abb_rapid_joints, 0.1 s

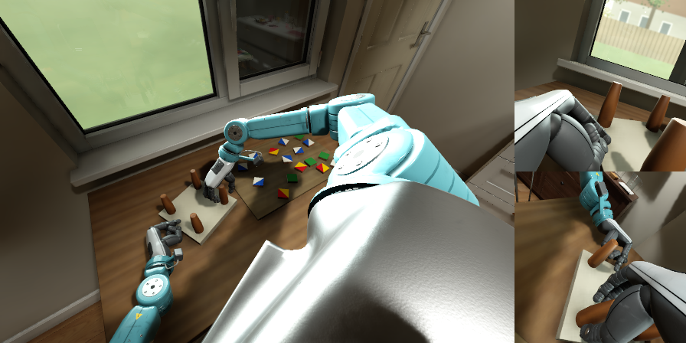R joints 41 71 -55 97 98 -54 -56, 413 -349 850, -4 -8 -100, 38 92 -9, 36, tips 15 21 124, 21 72 125, 4 72 126. L joints 37 -6 -75 56 -62 -21 163, 485 -205 811, 17 -87 -46, -98 -11 -16, 0, tips 21 -44 80, 17 -50 125, 6 -43 74. Torso joints 328. Base. Head -57 47. Camera 102 -67 1384, 37 -58 -73, -84 -54 0
T_ROB_R: MoveAbsJ [41.2,70.7,-55.1,97.4,98.3,-53.8,-55.8], vmax, fine, tool0;
T_ROB_R: g_MoveTo 35.6;
T_ROB_R: Set_thumb [15.3,21.5,124.5];
T_ROB_R: Set_index [21.0,72.0,125.4];
T_ROB_R: Set_middle [4.1,72.2,125.7];
T_ROB_L: MoveAbsJ [37.5,-5.5,-74.6,55.9,-61.7,-21.0,163.3], vmax, fine, tool0;
T_ROB_L: g_MoveTo 0.0;
T_ROB_L: Set_thumb [20.9,-44.2,80.4];
T_ROB_L: Set_index [16.9,-49.8,125.1];
T_ROB_L: Set_middle [6.2,-43.3,74.2];
Set_torso [327.7];
Set_base [0.0,0.0,0.0];
Set_head [-57.5,46.6];

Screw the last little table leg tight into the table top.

T_ROB_R: MoveAbsJ [46.2,62.7,-54.3,85.1,104.8,-73.3,-86.3], vmax, fine, tool0;
T_ROB_R: g_MoveTo 21.9;
T_ROB_R: Set_thumb [15.3,30.5,124.5];
T_ROB_R: Set_index [21.0,64.0,125.4];
T_ROB_R: Set_middle [4.1,63.7,125.7];
T_ROB_L: MoveAbsJ [37.4,-5.7,-74.6,54.2,-61.9,-20.7,163.6], vmax, fine, tool0;
T_ROB_L: Set_thumb [21.5,-44.7,80.7];
T_ROB_L: Set_index [13.7,-59.5,126.3];
Set_base [0.0,-0.1,0.0];
